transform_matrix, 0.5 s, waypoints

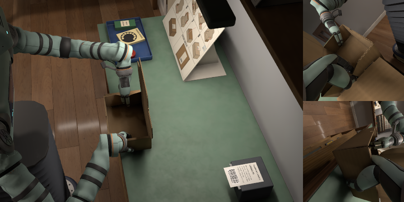R 483 -112 816, 49 -5 -87, 6 100 -2, 5, tips 11 31 103, 17 48 104, 4 49 104. L 492 110 829, 1 8 -100, 1 100 8, 0, tips 10 -42 99, 17 -41 103, 3 -52 105. Base. Camera 399 -1007 2095, 12 65 -75, 98 -19 -1
right matrix: -0.870 0.063 0.489 0.483 0.044 0.998 -0.049 -0.112 -0.491 -0.021 -0.871 0.816; gripper: 0.005; thumb: 0.011 0.031 0.103; index: 0.017 0.048 0.104; middle: 0.004 0.049 0.104
left matrix: -1.000 0.007 0.008 0.492 0.007 0.997 0.079 0.110 -0.007 0.079 -0.997 0.829; gripper: 0.000; thumb: 0.010 -0.042 0.099; index: 0.017 -0.041 0.103; middle: 0.003 -0.052 0.105
base: 0.000 0.000 0.000

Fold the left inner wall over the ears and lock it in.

right matrix: -0.870 0.058 0.489 0.484 0.041 0.998 -0.045 -0.113 -0.491 -0.019 -0.871 0.812; gripper: 0.000; thumb: 0.014 0.043 0.099; index: 0.017 0.045 0.103; middle: 0.004 0.046 0.103
left matrix: -1.000 0.001 0.003 0.493 0.001 0.997 0.078 0.114 -0.003 0.078 -0.997 0.832; thumb: 0.010 -0.041 0.099; index: 0.017 -0.042 0.103; middle: 0.003 -0.053 0.105
